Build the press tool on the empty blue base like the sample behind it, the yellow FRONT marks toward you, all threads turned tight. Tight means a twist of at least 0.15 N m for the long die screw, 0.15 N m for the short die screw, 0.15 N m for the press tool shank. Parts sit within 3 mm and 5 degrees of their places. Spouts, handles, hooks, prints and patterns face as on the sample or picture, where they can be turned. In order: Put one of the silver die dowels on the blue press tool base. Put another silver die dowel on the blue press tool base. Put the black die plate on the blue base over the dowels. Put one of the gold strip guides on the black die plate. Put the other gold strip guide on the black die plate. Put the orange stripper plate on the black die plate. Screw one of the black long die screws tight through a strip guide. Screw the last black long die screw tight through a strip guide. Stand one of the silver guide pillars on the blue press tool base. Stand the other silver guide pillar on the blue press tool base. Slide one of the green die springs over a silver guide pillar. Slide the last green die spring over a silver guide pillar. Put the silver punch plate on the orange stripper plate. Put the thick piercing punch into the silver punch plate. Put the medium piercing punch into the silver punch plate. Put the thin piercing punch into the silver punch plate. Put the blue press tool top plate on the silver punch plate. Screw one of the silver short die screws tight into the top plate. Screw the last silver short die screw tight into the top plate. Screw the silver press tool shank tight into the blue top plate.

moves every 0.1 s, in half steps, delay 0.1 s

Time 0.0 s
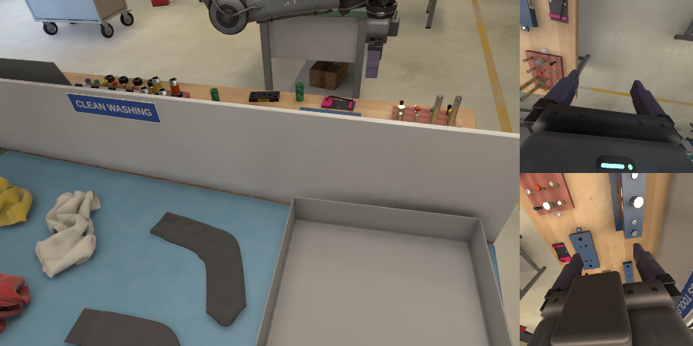C541 R565608470500600500467500406094e476566482 L606607580500600500533500594094e522563599

hold
R503496495
R507490487
R516478469
R526466452
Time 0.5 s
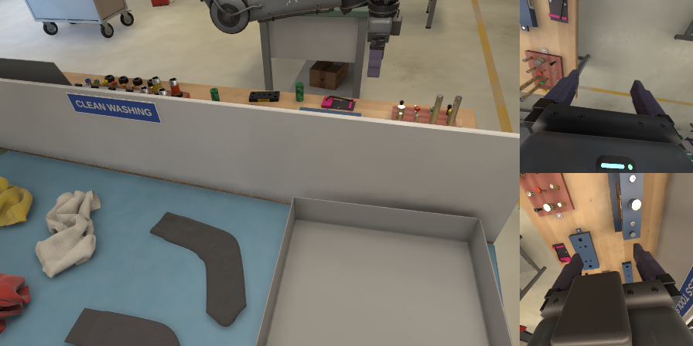C541 R566606468500600500467500406094e477565481 L606607580500600500533500594094e522563599

R534456437
R540450428
R500500500
hold
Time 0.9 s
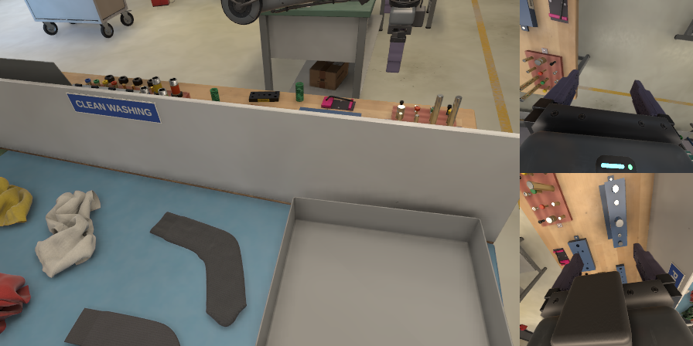C541 R574597455500600500466500406094e486559475 L606607580500600500533500594094e522563599

hold
hold
hold
R497502502
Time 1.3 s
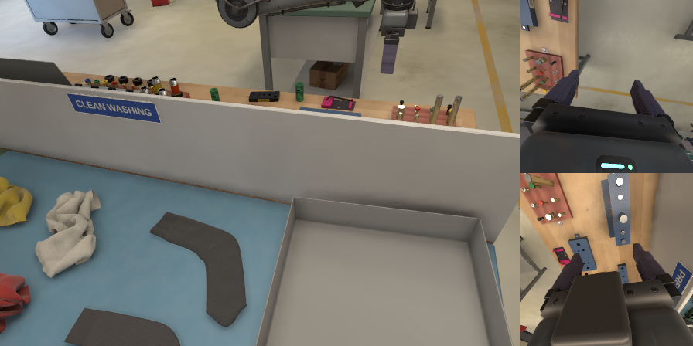C541 R571600460500600500467500406094e483561477 L606607580500600500533500594094e522563599

R497492492499500496500
R497482480498500491500
R494472467494500487500
R493460459492500481500
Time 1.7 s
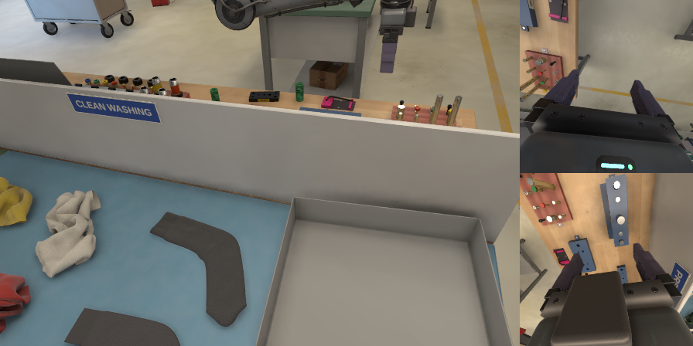C541 R570598457505600499467500406094e482562477 L606607580500600500533500594094e522563599

R491456456494500479500
R491458456492500481500
R493466465493500485500
R496476475497500490500
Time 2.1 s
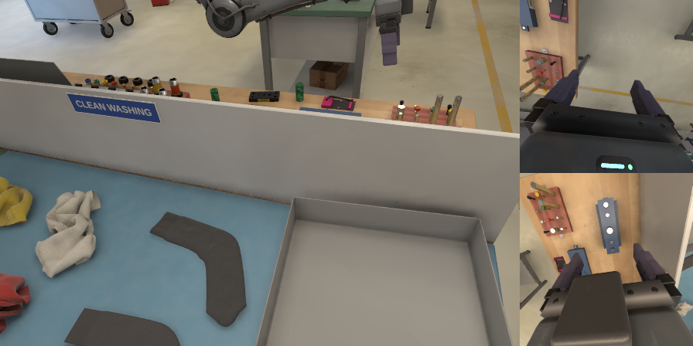C541 R568588448520598493467500406094e476565475 L606607580500600500533500594094e522563599

R498490488
R499498496499500498500
hold
hold
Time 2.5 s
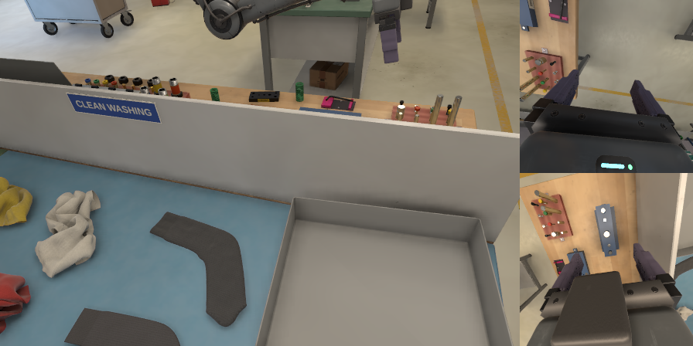C541 R568586445523597492467500406094e475566474 L606607580500600500533500594094e522563599

hold
L503498500502500499500
L507498499505500496500
L513496497508500491500
L518492496511500488500
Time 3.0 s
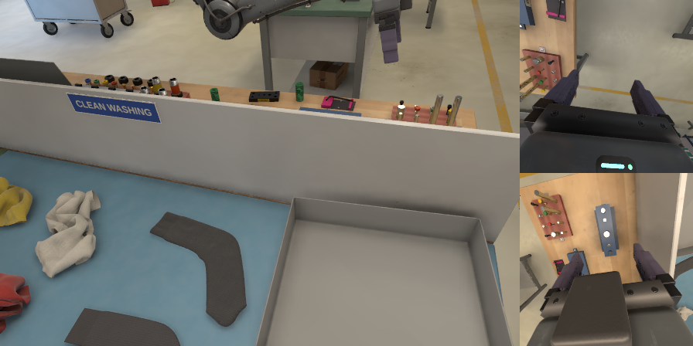C541 R568586445523597492467500406094e475566474 L607606580502600502533497594094e522563599

L523490494513500484500
L528488493515500480500
L528486488517500479500
L532484482517502476500e506498513
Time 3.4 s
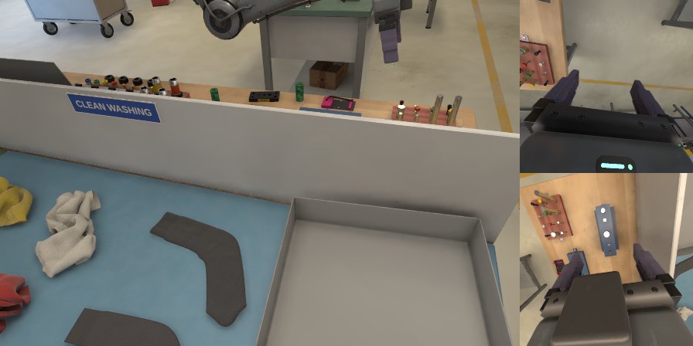C541 R568586445523597492467500406094e475566474 L612604579515598513532483593094e523562601

L535484477518504471500e502498516
L533486471515506468500e504496518
L533486464514506466500e505494519
L526488456511510463500e507494522
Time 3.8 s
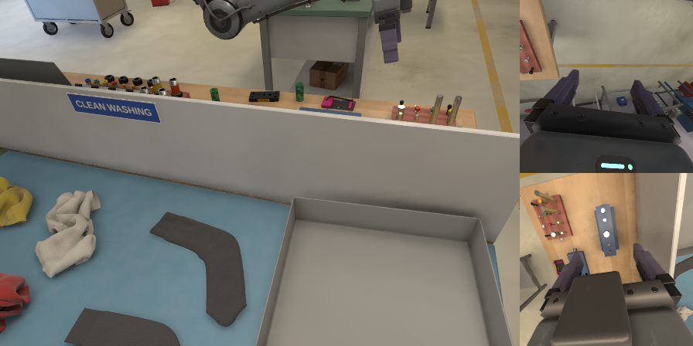C541 R568586445523597492467500406094e475566474 L620601573537590525529464589094e525561604

L521492450510514461500e507494525
L515498445507518461500e508492527
L509502447505522465500e509490534
L502508458507528467500e510486545
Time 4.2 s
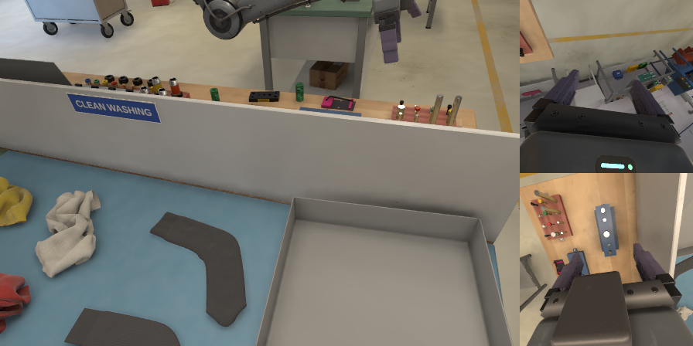C541 R568586445523597492467500406094e475566474 L624599562563573525525450583094e527559609

L498516481512534470500e513478561
L494520512520538477500e514466578
L494524551527536486500e512458590
L491528581532534492500e507450596
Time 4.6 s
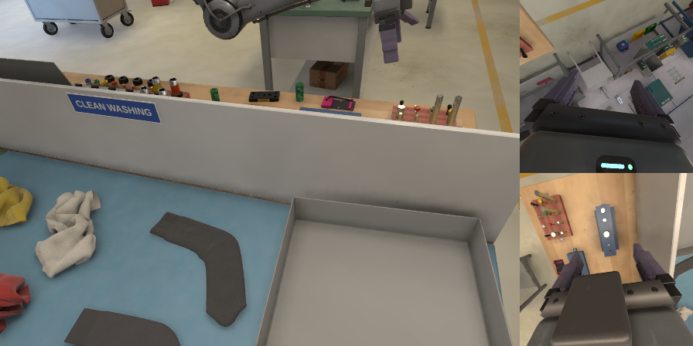C541 R568586445523597492467500406094e475566474 L623603560582556514534435568094e530554622

L488528601538532496500e503442597
L483528613540532502500e499436595
L478530620542532508500e492432593
L468534624543534512500e486430585
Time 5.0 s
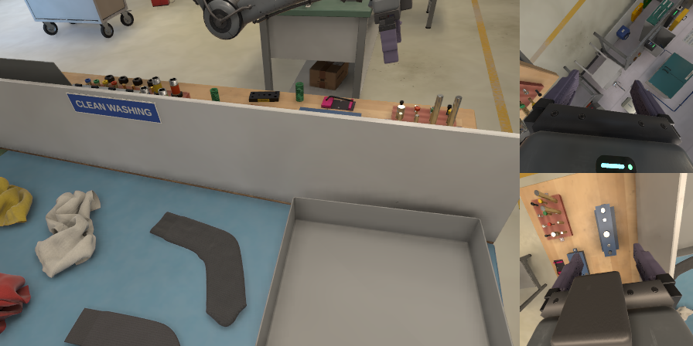C541 R568586445523597492467500406094e475566474 L620609583585552508546419536094e531542643

L456538624544536516500e479426580
L443542627544538524500e474426574
L428544628542538531500e469424570
L413544628536538535500e464424564
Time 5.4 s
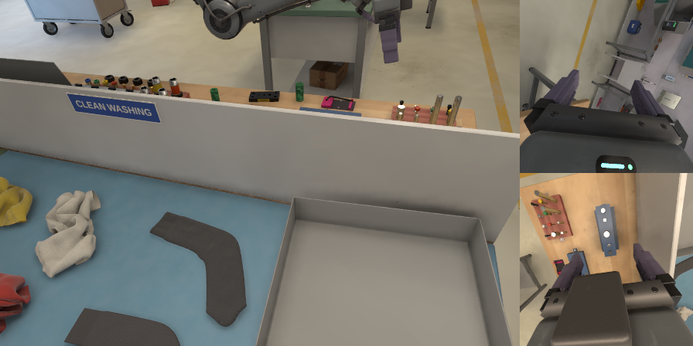C541 R568586445523597492467500406094e475566474 L608618611578562504562422493094e527526661

L397542628532536541500e456430558
L383538626528532542500e454436549
L371534620524528543500e452440543
L364526608518522545500e451442538
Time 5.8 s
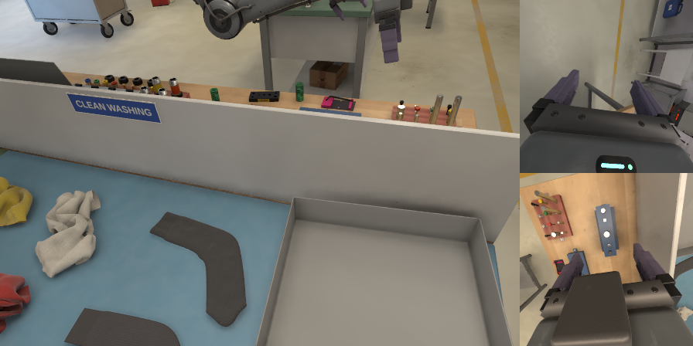C541 R568586445523597492467500406094e475566474 L584627639557582503576449459094e517510674

L362516596512518544500
L364510582507514541500
L365504571503510536500
L377500557500508533500e454466516
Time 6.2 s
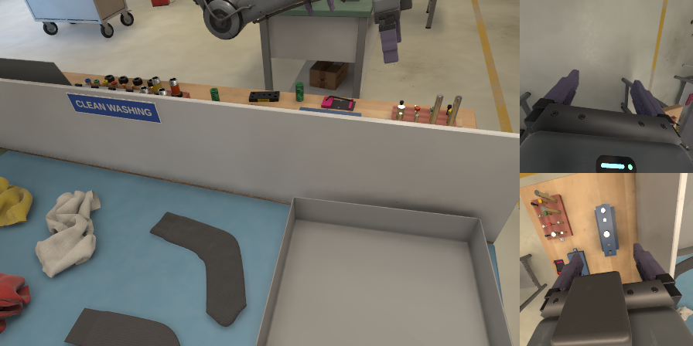C541 R568586445523597492467500406094e475566474 L553630659529596504581478446094e506499681

Re502502499 L387496544498506530500e457476514
L401494530495504527500e463478514
L418494522497502522500e469482509
L434494517498500517500e477488506
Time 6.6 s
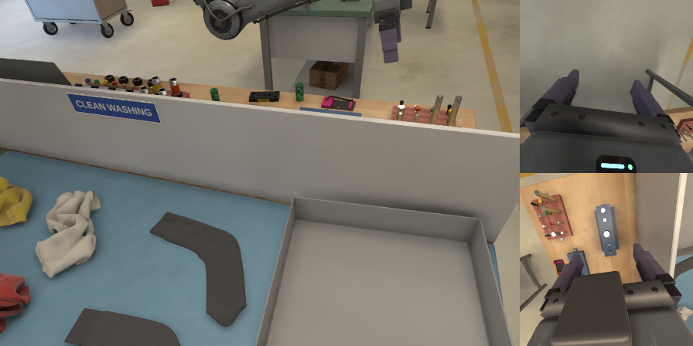C541 R568586445523597492467500406094e475566474 L529629668508600502582494443094e496492685

L452494510497500512500e481492505
L469496506496500508500
hold
L496500501
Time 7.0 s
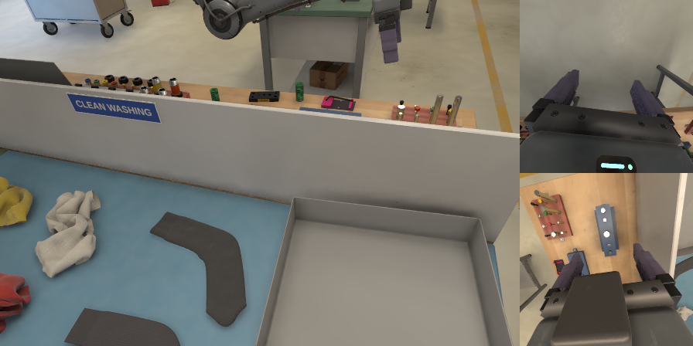C541 R568586445523597492467500406094e474566474 L520628670500600500582499443094e492490686

hold
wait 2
B501500497
B503499491
B505497482
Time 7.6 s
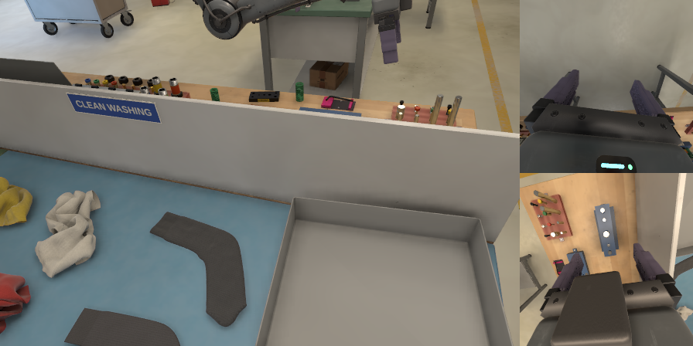C541 R567586445523597492466500406094e474566474 L521628670500600500582500442094e492490685

B508496473
B510494464
B513493456
B515492448
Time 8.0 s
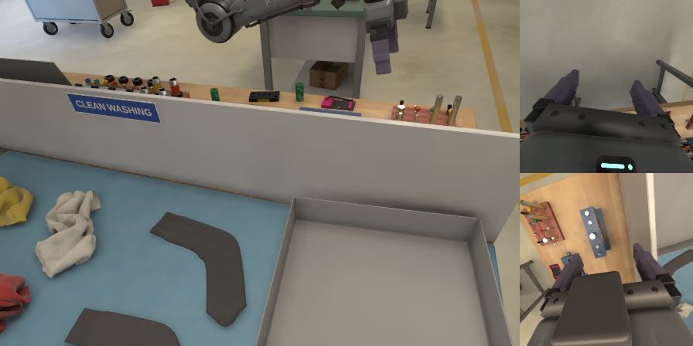C541 R560586430522597490458500409094e471566469 L535628659500600500576500435094e505490679

B516491442
B518490436
B520489431
B521488426
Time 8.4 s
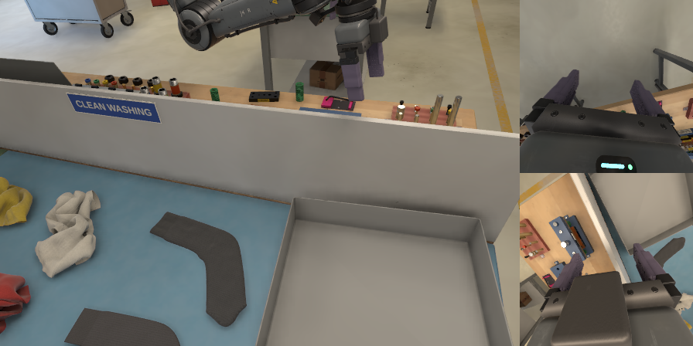C541 R542586404520597486442500419094e462566460 L559628634500600500563500422094e532490660

B521488423
B522487421
B522487420
B522487420
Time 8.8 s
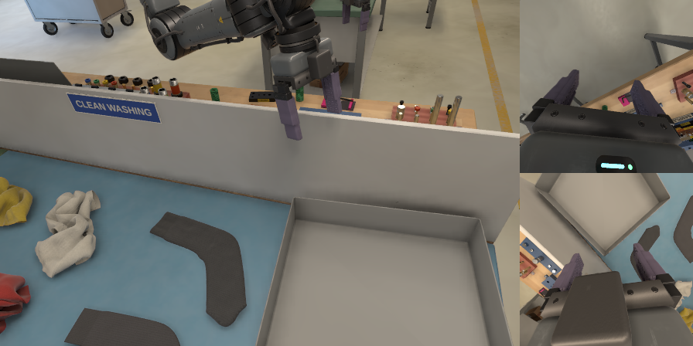C541 R512586377516597482424500435094e448566450 L583628595500600500542500409094e563490627

B522488421
B522488423
B521488426
B519489431
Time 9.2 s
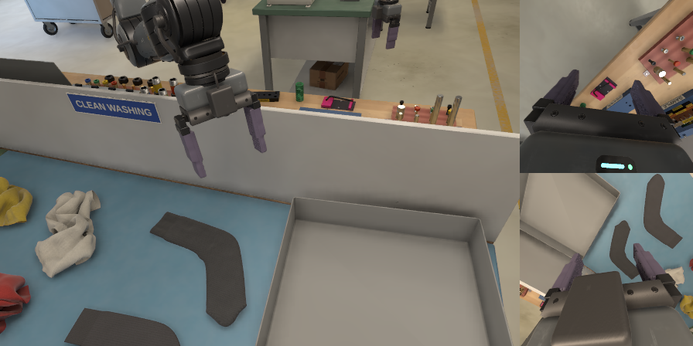C541 R476586357511597478411500455094e431566443 L597628552500600500519500402094e586490588

B518490436
B516491442
B515492448
B513493456
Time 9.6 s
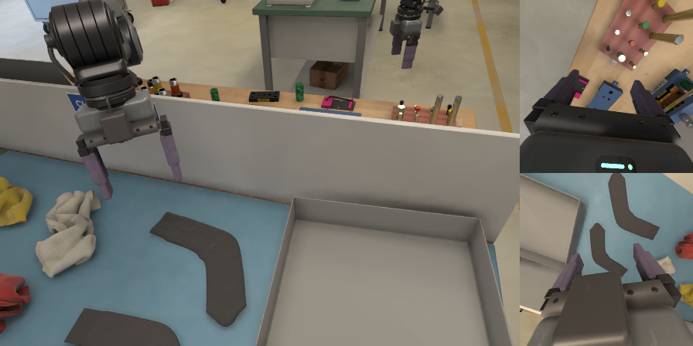C541 R444586347507597476404500473094e416566441 L601628516500600500500500400094e597490551

B510494464
L501500502 B507496472
B505498481
B503499490
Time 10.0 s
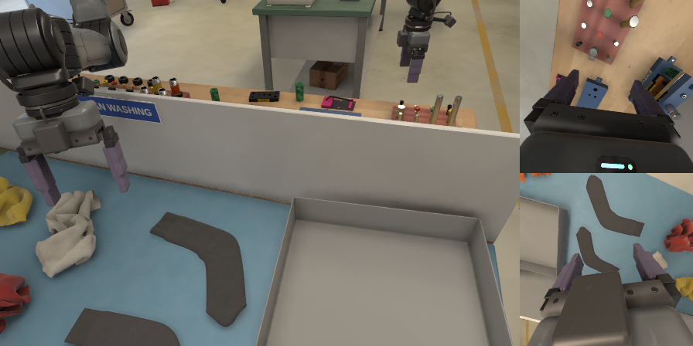C541 R427586345504597476401500483094e407566441 L600628496500600500490500401094e600490530

hold
hold
hold
hold
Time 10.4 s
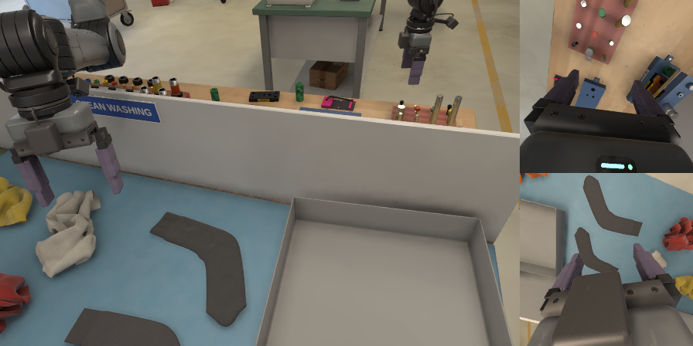C541 R425586345504597476401500484094e406566441 L600628494500600500489500401094e600490526

hold
L500510500500500500460
L501526502502500499460
L501552502502498499460
L501574502
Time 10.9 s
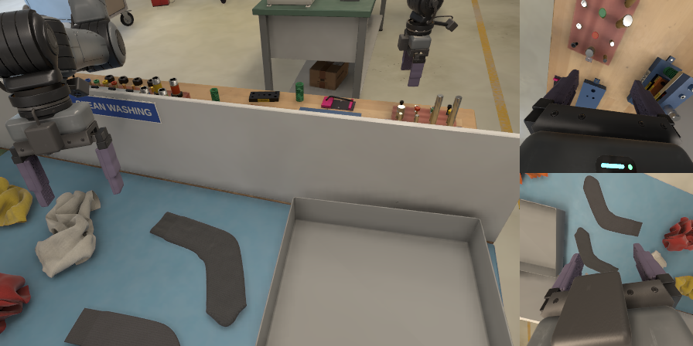C541 R425586345504597476401500484094e406566441 L600631495500600500489500401094e601492524

L500588503498498501500
L500588503500498500460e501570430
L500574503500498500460e494564454
L498554504500498500466
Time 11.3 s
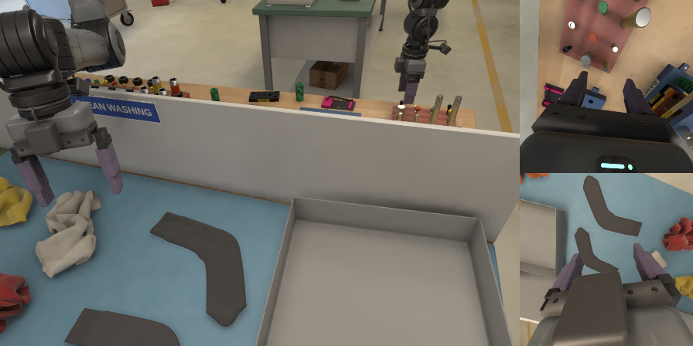C541 R425586345504597476401500484094e406566441 L600649495500600500491500400058e602505508

L501536502
L500524497
L501512502
L501506502
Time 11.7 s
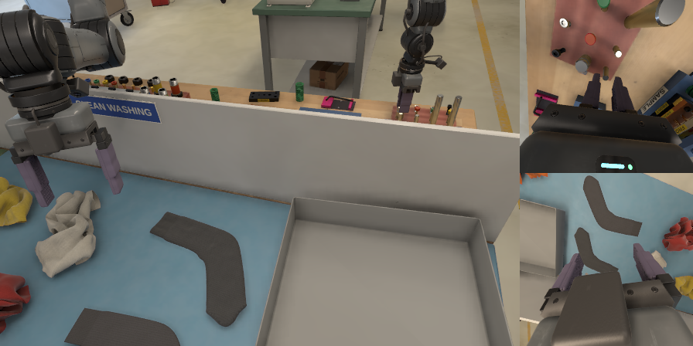C541 R425586345504597476401500484094e406566441 L600658495500600500492500400024e601513504

hold
hold
hold
L498512501
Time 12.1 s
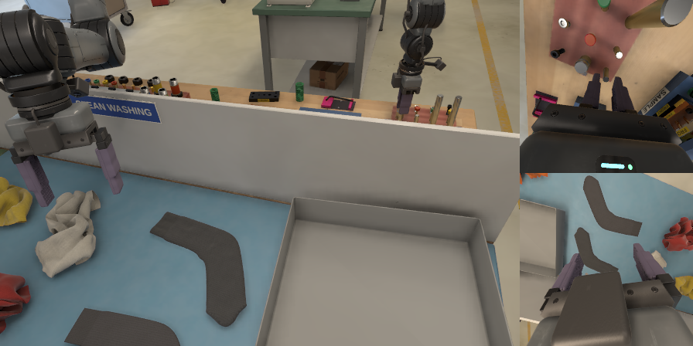C541 R425586345504597476401500484094e406566441 L600659496500600500492500400024e601514503

L497526500
L496538498
L500542500
L500536500
